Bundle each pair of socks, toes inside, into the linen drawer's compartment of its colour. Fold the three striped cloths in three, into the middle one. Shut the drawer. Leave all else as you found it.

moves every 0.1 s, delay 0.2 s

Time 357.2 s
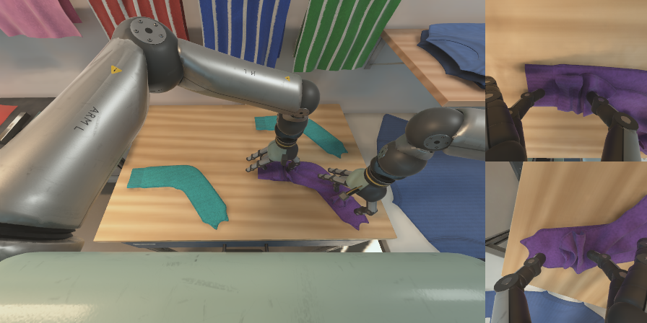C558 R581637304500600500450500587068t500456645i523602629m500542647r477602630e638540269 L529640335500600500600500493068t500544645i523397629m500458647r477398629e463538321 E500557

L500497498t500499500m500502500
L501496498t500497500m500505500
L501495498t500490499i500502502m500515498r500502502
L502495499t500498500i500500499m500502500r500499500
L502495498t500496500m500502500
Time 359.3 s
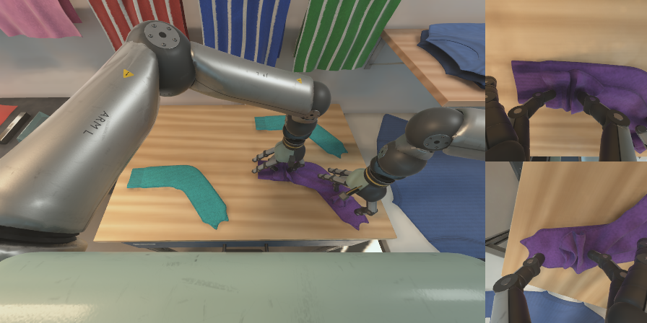C558 R581637304500600500450500587068t500456645i523602629m500542647r477602630e638540269 L534640334500600500600500493035t500527645i523398629m500475646r477398629e468538320 E500557

hold
L499500499
L499501499
L499502499
L499502499
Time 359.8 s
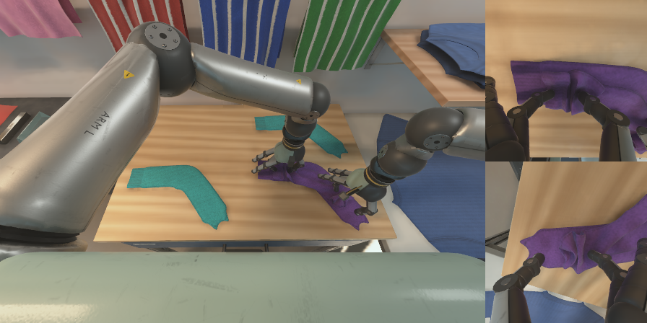C558 R581637304500600500450500587068t500456645i523602629m500542647r477602630e638540269 L534640334500600500600500493036t500528645i523398629m500474646r477398629e468539320 E500557

L499502499
L499502499
hold
hold
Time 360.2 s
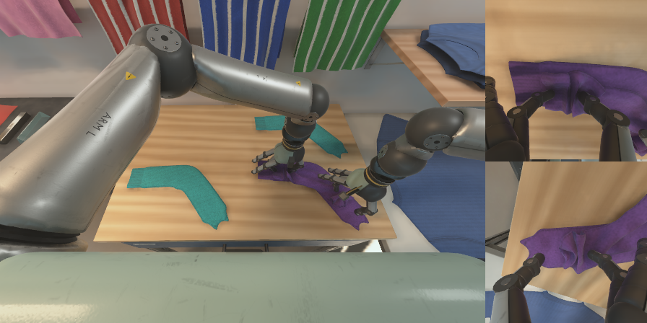C558 R581637304500600500450500587068t500456645i523602629m500542647r477602630e638540269 L534641334500600500600500493036t500528645i523398629m500474646r477398629e468539320 E500557

Lm500499501
Lt500502500m500496501
L498501499t500503500
L496501499t500505500m500494501
L496501499t500506500m500493501
R499499499 L496501499
L496501499t500507500m500490501
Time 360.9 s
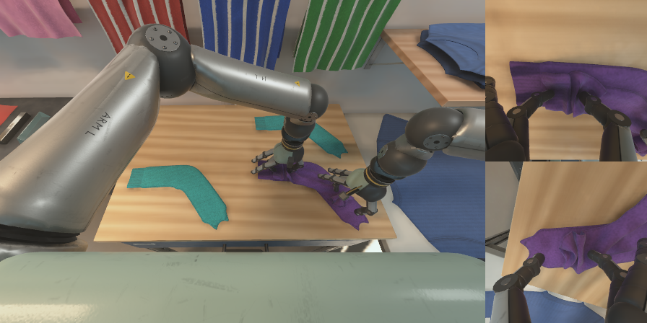C558 R581637304500600500450500587068t500456645i523602629m500542647r477602630e638540269 L534641334500600500600500493040t500531645i523398629m500473646r477398629e468539320 E500557

L496501499t500505500
L496501499t500507500m500487500
L495500499t500505500m500489500
L495500499t500508500m500487500
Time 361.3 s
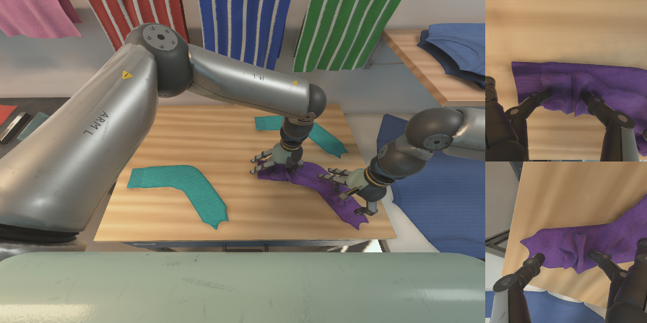C558 R581637304500600500450500587068t500456645i523602629m500542647r477602630e638540269 L533641334500600500600500493050t500535645i523398629m500468646r477398629e467539321 E500557

L496500499
L497500499t500507500m500492500
L497500499t500508500m500492500
L496500499t500508500
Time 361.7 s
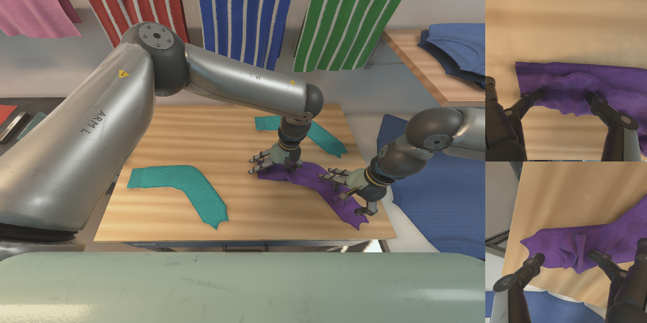C558 R581637304500600500450500587068t500456645i523602629m500542647r477602630e638540269 L532641334500600500600500493067t500542644i523398629m500457646r477398629e466539321 E500557

L496500500t500509500m500494500
L497500500
L497500499t500507500m500495500
L496500499t500502500m500498500
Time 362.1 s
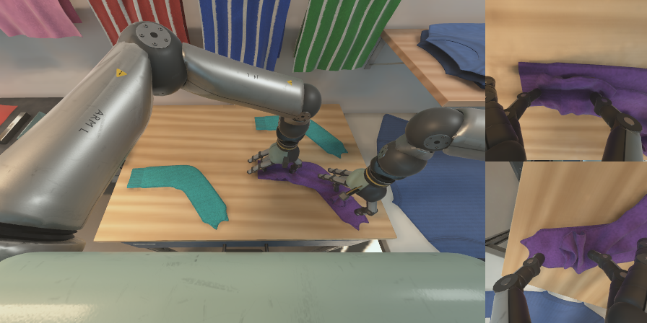C558 R581637304500600500450500587068t500456645i523602629m500542647r477602630e638540269 L530642334500600500600500493080t500549645i523398629m500452646r477398629e465539321 E500557

Lt500493500i500502502m500508500r500502502
Lt500486500i500504503m500517499r500504503
Lt500480499i500506505m500526497r500506505
Li500506505r500506505
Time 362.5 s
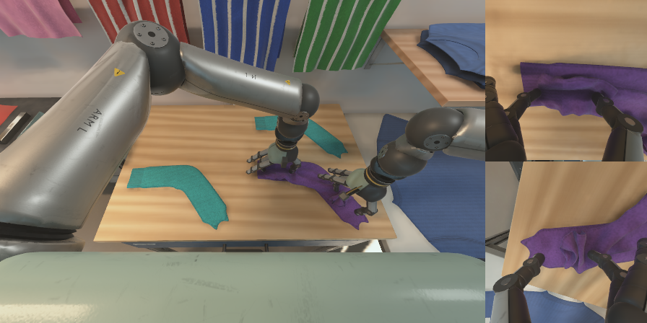C558 R581637304500600500450500587068t500456645i523602629m500542647r477602630e638540269 L530642334500600500600500493072t500547645i523399630m500457646r477399630e464539321 E500557

Lt500486498i500506505r500506505
Lt500489499i500507505m500505500r500507505
Lt500492500i500507504m500501501r500507504
Li500507504m500499502r500507504
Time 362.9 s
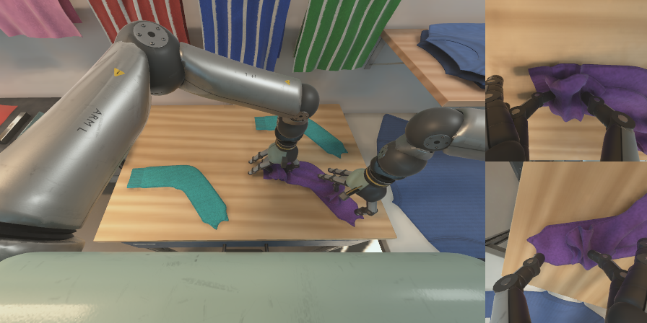C558 R581637304500600500450500587069t500456645i523602629m500542647r477602630e638540269 L530642334500600500600500493037t500532644i523405635m500477644r477405635e464539321 E500557

Li500506503r500506504
Li500501501r500501501
Lt500499501i500496498m500499501r500496498
Li500493496r500494496
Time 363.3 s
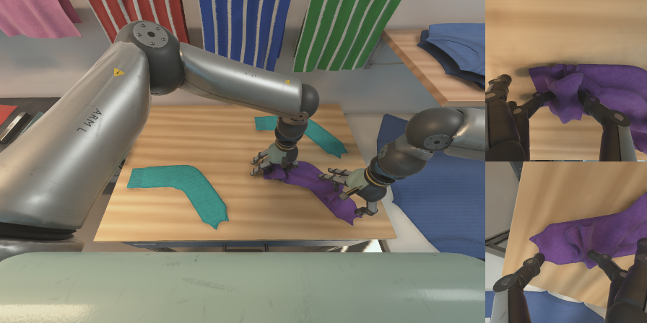C558 R581637304500600500450500587069t500456645i523602629m500542647r477602630e638540269 L530642334500600500600500493032t500526644i523413640m500477645r477413641e464539321 E500557

Li500493496r500493495
Li500494496r500494496
Lt500499500i500495497r500495496
Li500497497r500496497
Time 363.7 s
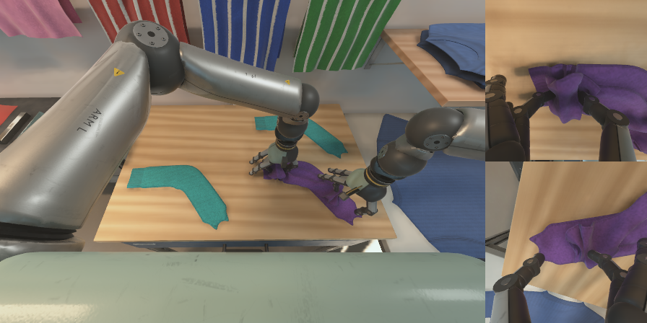C558 R581637304500600500450500587069t500456645i523602629m500542647r477602630e638540269 L530641334500600500600500493032t500526645i523405635m500477646r477406636e464539321 E500557

Li500497498r500497498
Li500498498r500497498
hold
L498500499t500502501i500499499m500496501r500499499
L497498499t500515503i500496496m500483503r500498498
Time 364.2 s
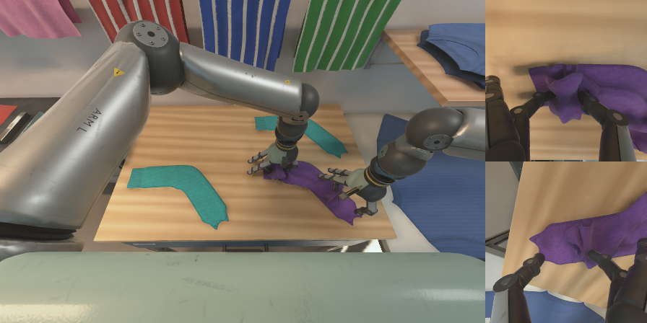C558 R581637304500600500450500587069t500456645i523602629m500542647r477602630e638540269 L530641334500600500600500493032t500526645i523401633m500477646r477401632e464539321 E500557

L496497499t500528502i500496497m500468502r500497497
L497496499t500534500i500496497m500465500
L497496499t500533497m500470497r500498498
L497496500t500527494i500496496
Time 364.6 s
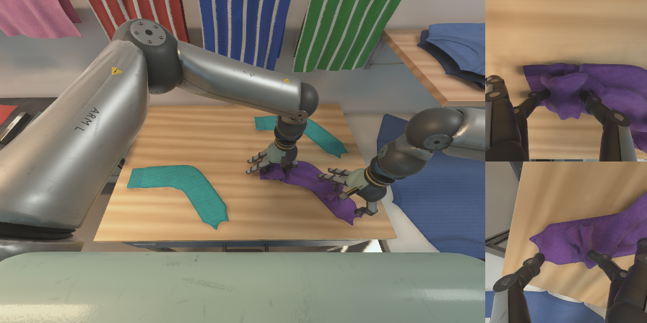C558 R581637304500600500450500587069t500456645i523602629m500542647r477602630e638540269 L529641334500600500600500493068t500542647i523402634m500456649r477399630e463538322 E500557

L497496500t500511497m500495498
L497495499t500502500m500501500
L497495499t500497501
L497496499
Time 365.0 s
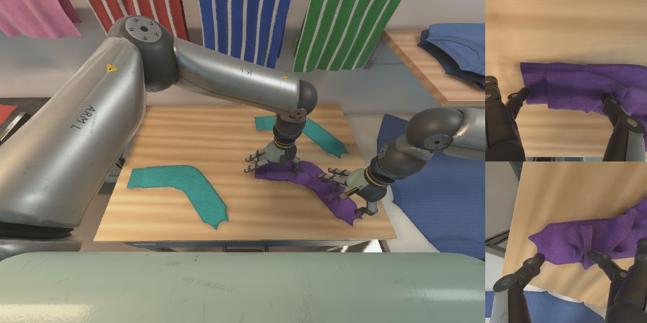C558 R581637304500600500450500587069t500456645i523602629m500542647r477602630e638540269 L528639335500600500600500493115t500568644i523399630m500435646r477398629e462537322 E500557

L497496499m500501500
L496496499
L496496499
L497496499
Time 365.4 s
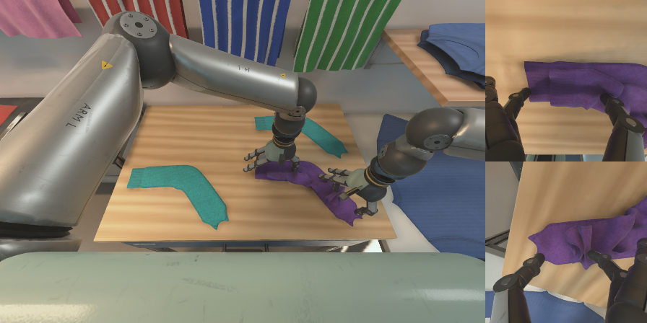C558 R581637304500600500450500587069t500456645i523602629m500542647r477602630e638540269 L527638334500600500600500493111t500565645i523398629m500437647r477398629e460536322 E500557

L498496499
L498498499
hold
hold
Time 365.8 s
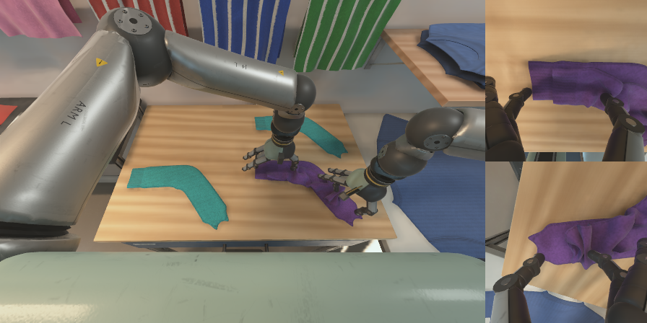C558 R581637304500600500450500587069t500456645i523602629m500542647r477602630e638540269 L526636335500600500600500493111t500565645i523398629m500437647r477398629e460535322 E500557

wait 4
L498498499m500502500
L497497499t500494502i500502502m500510502r500501502
R498500499 L496496500t500499500i500499500m500501500r500499500
R498500499501500500500 L494495501t500496500m500502500
R498500499 L493494502t500497499m500500499
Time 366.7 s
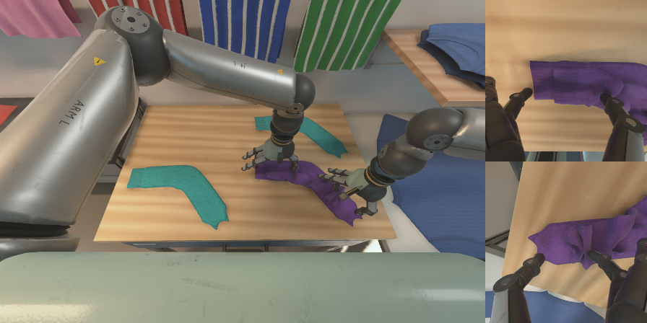C558 R581637304500600500450500587069t500456645i523602629m500542647r477602630e638540269 L525636334500600500600500493104t500563645i523398630m500442647r477398629e459535322 E500557

R498499499501500501500 L492493501m500503500
R498499499 L492493500t500497500m500504500
R498500499 L492494500t500496500i500499499m500504500
R498500499501500500500 L491495501m500504500
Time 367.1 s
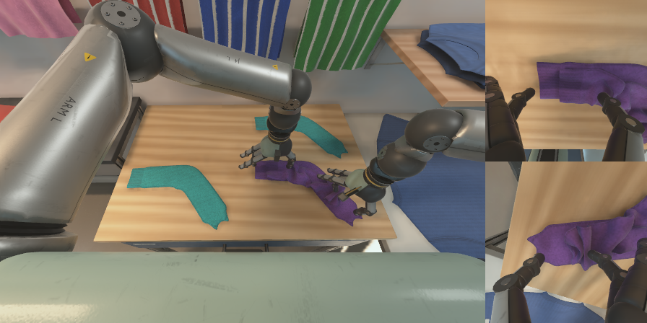C558 R580638304499600501450499587069t500456645i523602629m500542647r477602630e639541268 L523634335500600500600500493100t500560645i523398630m500443647r477398630e456533322 E500557

L490495501t500496500m500504500
R498499499501501501500 L490495500t500497500m500504500
R498500499 L491495500t500495500m500504500
R498500499501500500500 L491495500t500497500m500504500
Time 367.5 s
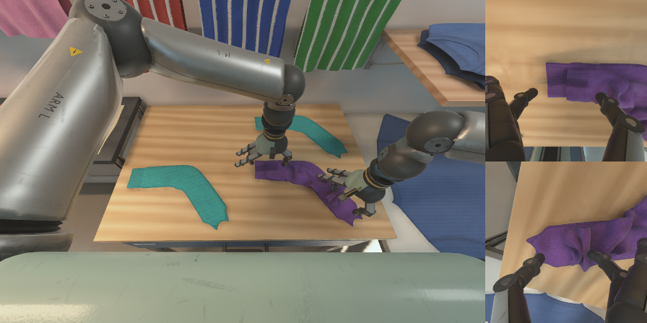C558 R580638304499600502450498587069t500456645i523602629m500542647r477602630e639541268 L519632336500600500600500493091t500557645i523399631m500448647r477398630e452531323 E500557

R498500499502500500500 L490495500500499500500t500495500m500505500
L489496500500498500500t500493500e494493499
R498500499 L489496500500498500500t500495500m500505500e493496500
R497500499501500501500 L489496500500498500500t500493500m500505500e493497500
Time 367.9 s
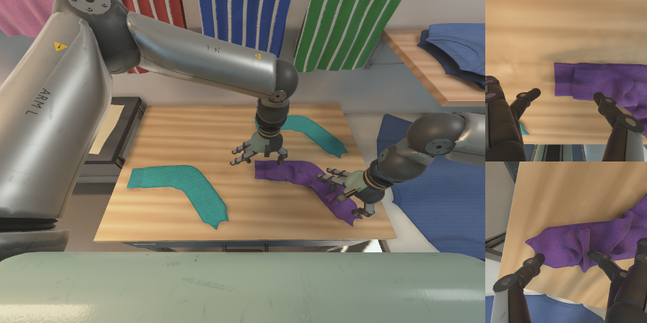C558 R579638304498600504451496587069t500456645i523602629m500542647r477602630e639542267 L516630336500600500600500494084t500553645i523399631m500452647r477398630e449530323 E500557

L488496500t500492500m500505500e492498500
R498499499 L488496499500499500500t500492500m500505500
R498499499501501500500 L489497499500498500500t500499500i500499499m500507499r500500499
L492498500t500487499i500501501m500525496r500502502
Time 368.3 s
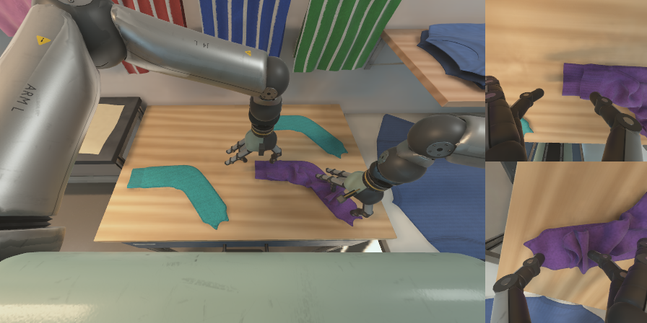C558 R579639304497600505451495587069t500456645i523602629m500542647r477602630e640542267 L511628337500600500600500497070t500545645i523399631m500458647r477398630e443528323 E500557

L495498500t500498500i500498498m500501500r500499499
Lt500495500i500498498m500503500
Lt500502500m500489501
Li500497497r500497497
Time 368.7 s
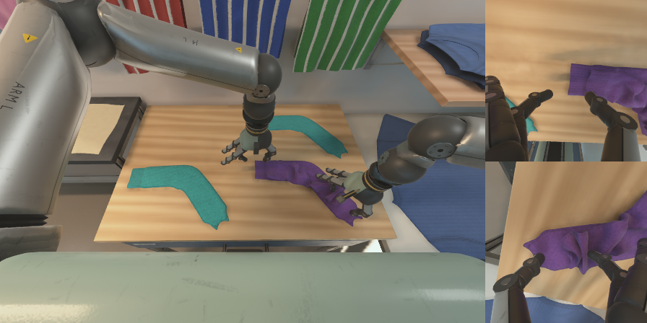C558 R578639304497600506452494587069t500456645i523602629m500542647r477602630e640542266 L508628337500600500600500498048t500538645i523400631m500473645r477400632e442527323 E500557

hold
hold
R499501499 Lr500497497
R499503499
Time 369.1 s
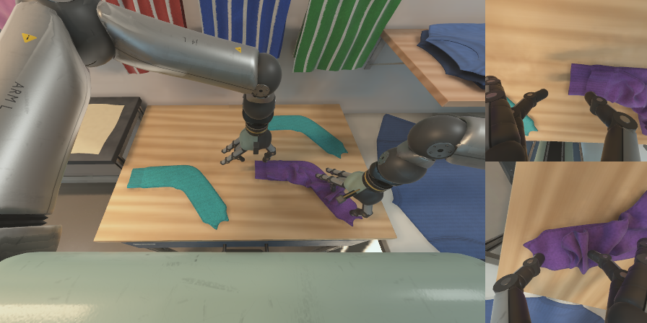C558 R578639304497600505452494587069t500456645i523602629m500542647r477602630e640542266 L508628337500600500600500498060t500540645i523400631m500462646r477400631e442527323 E500557

R499504499
R499504499
R499504499
R499503499
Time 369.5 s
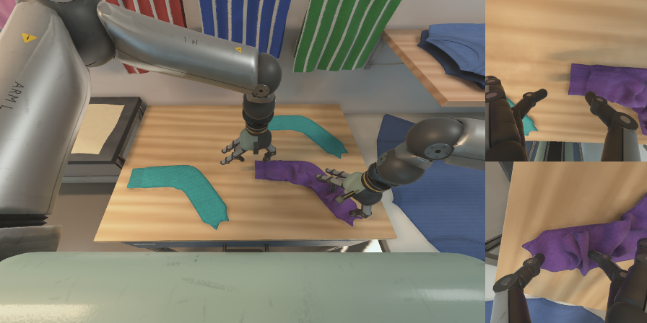C558 R578640304497600505452494587069t500456645i523602629m500542647r477602630e640543267 L508628337500600500600500498060t500540645i523400631m500462646r477400631e442527323 E500557

R499503499
R499503499
R499502499
hold
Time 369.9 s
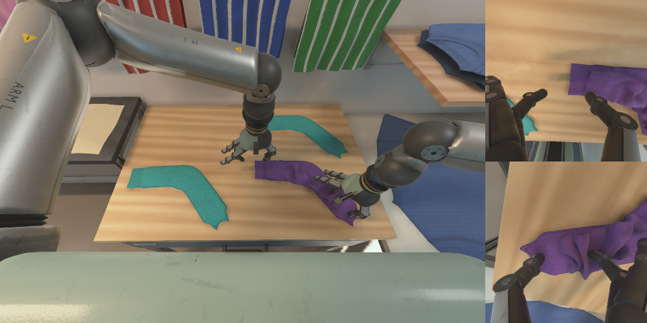C558 R578642304497600506452494587069t500456645i523602629m500542647r477602630e639543268 L508628337500600500600500498060t500540645i523400631m500462646r477400631e442527323 E500557

hold
Rt500499500
hold
Rm500501500
hold
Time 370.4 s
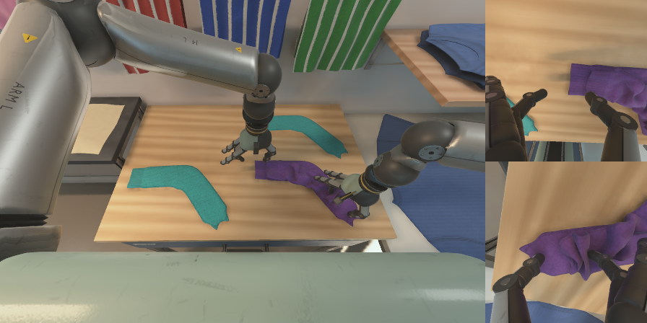C558 R579642304498600505452495588069t500456645i523602629m500543647r477602630e639543268 L508628337500600500600500498060t500540645i523400631m500462646r477400631e442528323 E500557

R500502499
hold
Rt500499500
Rt500498500
hold
Rm500501499
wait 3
R499502500t500501500m500499500
R498502501t500506500i500498502m500490500r500499500
R498501502t500502501i500501500m500498501r500501499
R497501503t500505501m500496501r500501499
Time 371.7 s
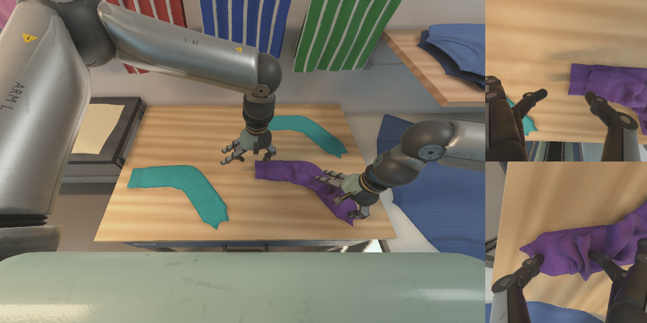C558 R578642305498600505452495588070t500455645i523602629m500543646r477602630e639543269 L508628337500600500600500498060t500540645i523400631m500462646r477400631e442527323 E500557

R497501503t500505500m500496500
R497502503t500507500m500495500
R497502503t500505500m500495500
R497501503t500507500i500501499m500495500
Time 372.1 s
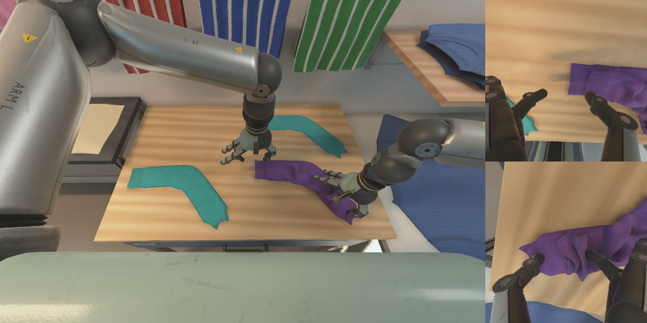C558 R578642306498600504452495588062t500457645i523602630m500537646r477600631e638542271 L508628337500600500600500498060t500540645i523400631m500462646r477400631e442528323 E500557

R497501503t500509500m500495500
R497502502t500512500m500495500
R497502502t500511500m500495500
R497502503t500505500i500501499m500492499
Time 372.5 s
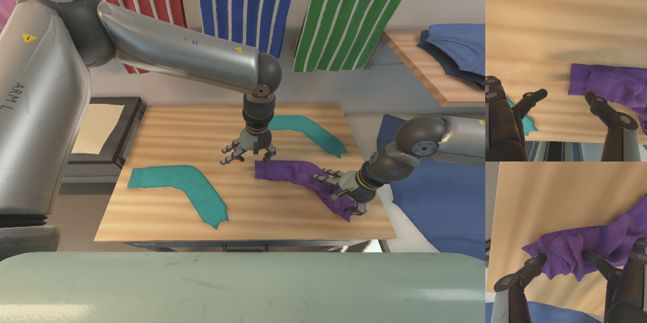C558 R577642307498600505452495587052t500461645i523601631m500531646r477600631e638542272 L508628337500600500600500498060t500540645i523400631m500462646r477400631e442528323 E500557

R498502503t500514497i500499501m500477493r500499501
R498502502t500502500i500502498m500499500r500502498
R497502502t500504501i500502498m500501502
R497501502t500504501m500503503
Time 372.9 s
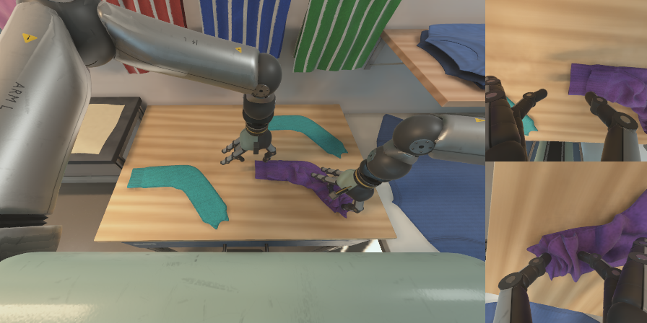C558 R577643308498600505452495588029t500471644i523600631m500517643r477600632e637542273 L508628337500600500600500498060t500540645i523400631m500462646r477400631e442528323 E500557

R497501502t500499501
R497502502501500501500t500506499i500501499m500492498r500502498
R497502502t500516496i500499501m500479492r500499500
R498502502t500503500i500503497m500500501r500503497
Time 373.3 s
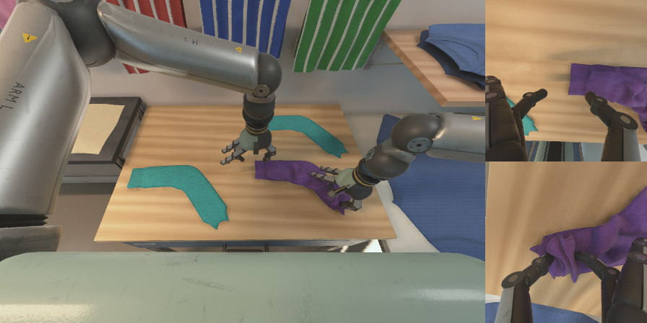C558 R576642309498600505452494587030t500471645i523600632m500519646r477600632e637541275 L508628337500600500600500498060t500540645i523400631m500462646r477400631e442527323 E500557

R498501501t500503501m500502503
Rt500501502m500505504
hold
Rt500503501
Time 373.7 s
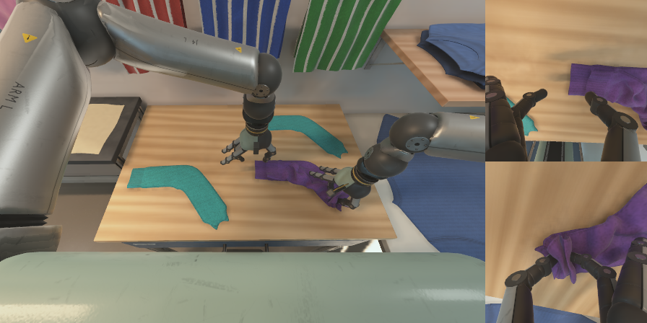C558 R575643310497600505452494587017t500478644i523600632m500513645r477598633e636541275 L508628337500600500600500498060t500540645i523400631m500462646r477400631e442527323 E500557

Rt500504501i500503497
L499500499
Rt500503500m500499500
R499502500t500511496i500501499m500482493r500502499
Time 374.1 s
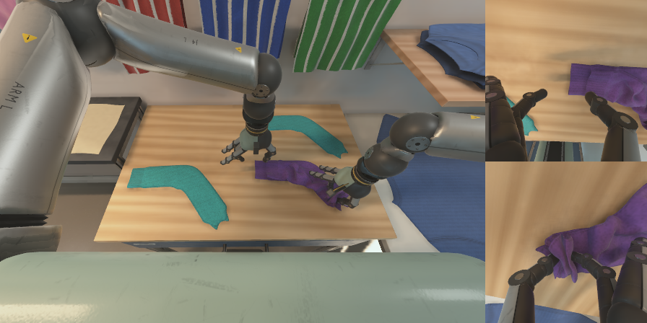C558 R575642310497600506452494587014t500481645i523599632m500513646r477599632e636541275 L508628337500600500600500498060t500540645i523400631m500462646r477400631e442527323 E500557

Rt500520491i500498501m500470484r500498501
Rt500519491i500495504m500471484r500495504
Rt500515494i500494504m500479490r500494505
Rt500521490i500496503m500471482r500494505
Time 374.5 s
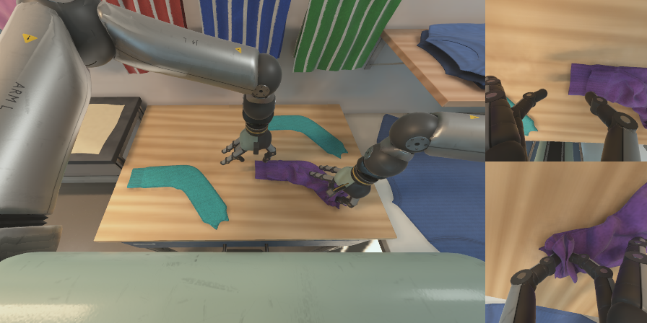C558 R575643310497600505452494587005t500485644i523595636m500507644r477597634e636541275 L508628337500600500600500498060t500540645i523400631m500462646r477400631e442528323 E500557

Rt500522488i500498501m500469480r500493505
Rt500526486m500464475r500495503
Rt500527485i500501499m500463474r500497502
Ri500502499r500497502
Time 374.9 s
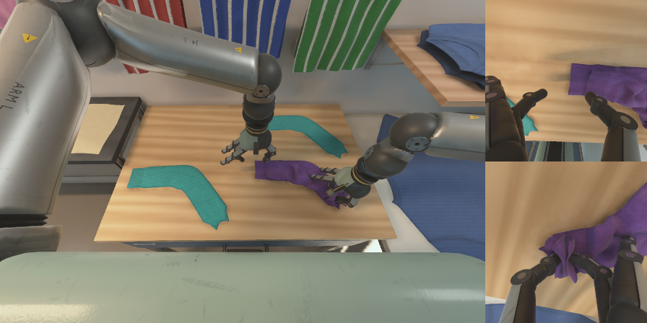C558 R575643310497600506452494587004t500485644i523588641m500507644r477591639e636542275 L508628337500600500600500498060t500540645i523400631m500462646r477400631e442528323 E500557

Rr500495503
Rr500497502
Rr500498501
Rr500499501
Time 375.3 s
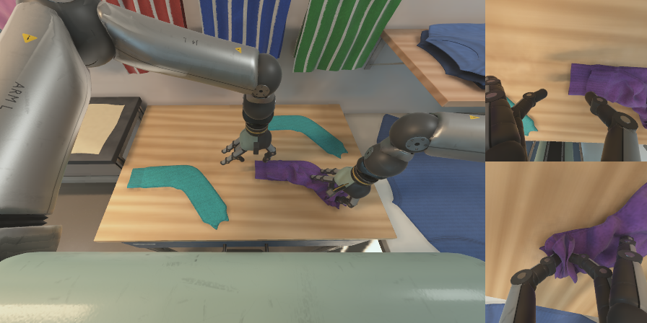C558 R575643310497600506452494587004t500485644i523588640m500507644r477586642e636542275 L508628337500600500600500498060t500540645i523400631m500462646r477400631e442528323 E500557

Rr500499500
hold
Rr500502498
hold
hold
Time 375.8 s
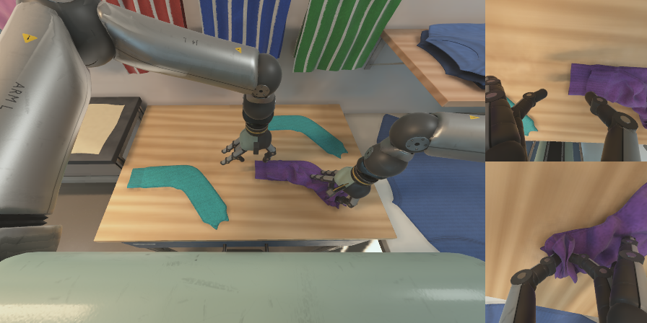C558 R575643310497600506452494587004t500485644i523589640m500507644r477583644e636542275 L508628337500600500600500498060t500540645i523400631m500462646r477400631e442528323 E500557

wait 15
R499498499
R499496499
R498492500
R497488501
R496487502
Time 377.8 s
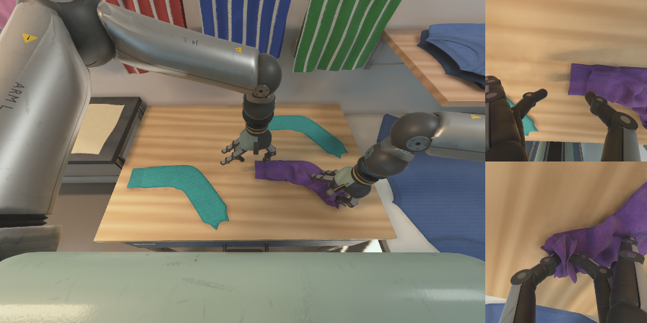C558 R575642310497600506452494587004t500485644i523589640m500507644r477583644e636541274 L508628337500600500600500498060t500540645i523400631m500462646r477400631e442527323 E500557

R496488503
R496489503500499500500
R496490504500498500500
R495491505500497500500
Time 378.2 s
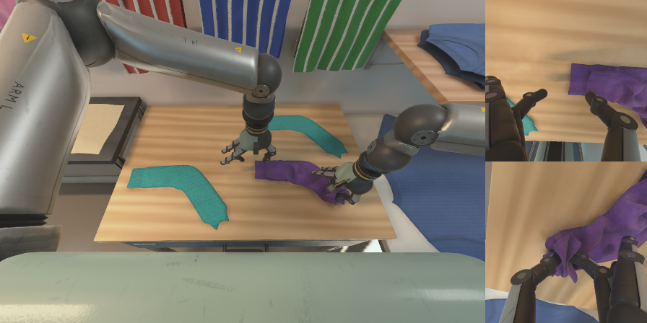C558 R574637312497600506452493587004t500485644i523589640m500507644r477583644e636539275 L508628337500600500600500498060t500540645i523400631m500462646r477400631e442527323 E500557

R495491506500496500500
R494491506500496500500
R494492506500496499500
R494493507500495499500
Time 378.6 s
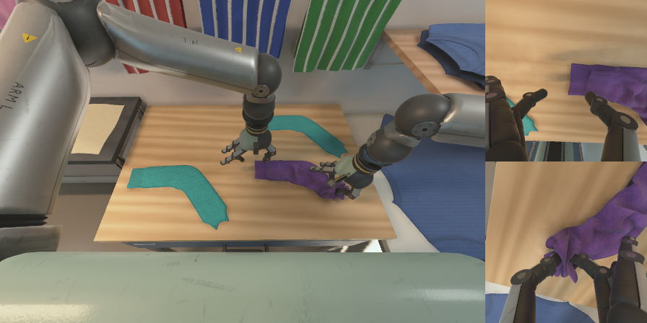C558 R572633314496600505448493585004t500485644i523589640m500507644r477583644e635537277 L508628337500600500600500498060t500540645i523400631m500462646r477400631e442527323 E500557

R493493509500495500500
R493494509501495500500
R493495509501496500500 L499499499
R494496507500497500500
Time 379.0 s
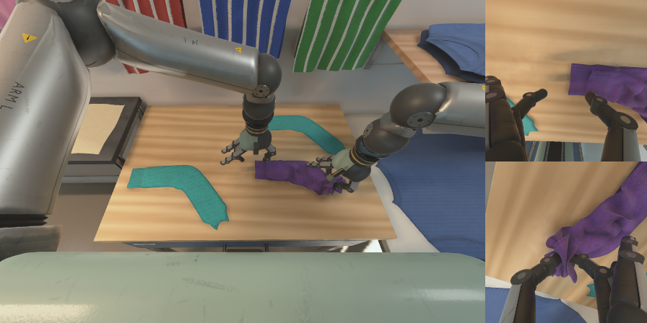C558 R570630318496600505442494581004t500485644i523589640m500507644r477583644e632535281 L508628337500600500600500498060t500540645i523400631m500462646r477400631e442527323 E500557

R496497505500498500500
R498498502
hold
hold
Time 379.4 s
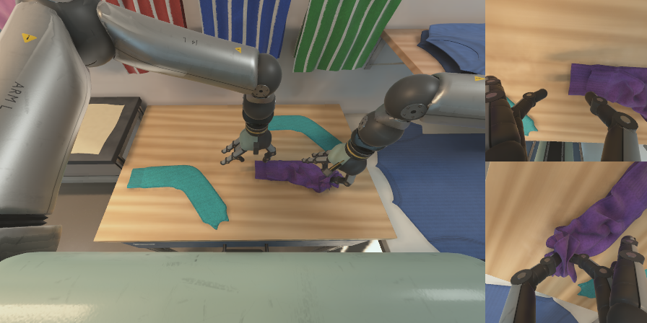C558 R568629321496600505439494579004t500485644i523589640m500507644r477583644e631534283 L508628337500600500600500498060t500540645i523400631m500462646r477400631e442527323 E500557

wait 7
R498499500500499500500
R496499502500498500500
R495499504500497500500
R493500506500496500500
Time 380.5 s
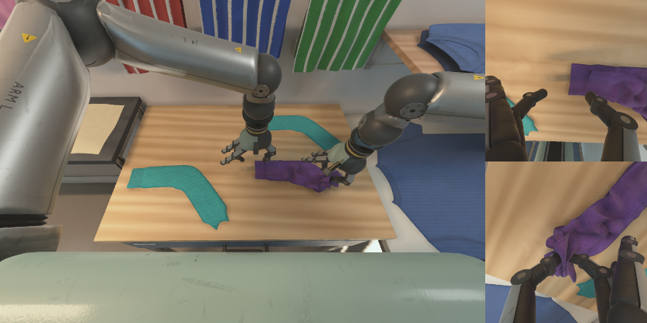C558 R567629322496600505438493578004t500485644i523589640m500507644r477583644e630534284 L508628337500600500600500498060t500540645i523400631m500462646r477400631e441527323 E500557

R492500507500495500500
R492500507500494500500
R493500507501495500500
R493501506501495500500
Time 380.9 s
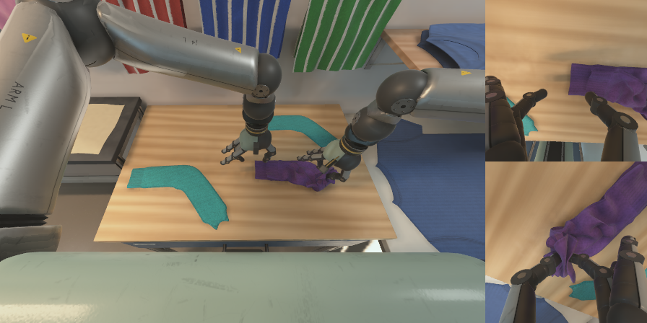C558 R565629325495600504433494574004t500485644i523589640m500507644r477583644e627533288 L508628337500600500600500498060t500540645i523400631m500462646r477400631e442527322 E500557

R493501505500495500500
R493501505500495500500
R493502504500495500500
R493502504500495500500
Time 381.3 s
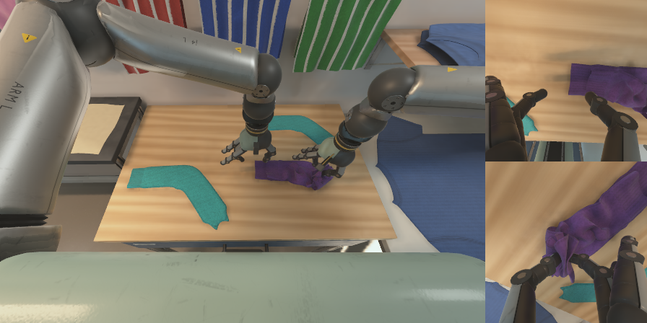C558 R562630327495600504428493569004t500485644i523589640m500507644r477583644e625533291 L508628337500600500600500498060t500540645i523400631m500462646r477400631e442527322 E500557

R493503504501496500500
R493504503501496500500
R494506502500496500500
R494507503500496500500
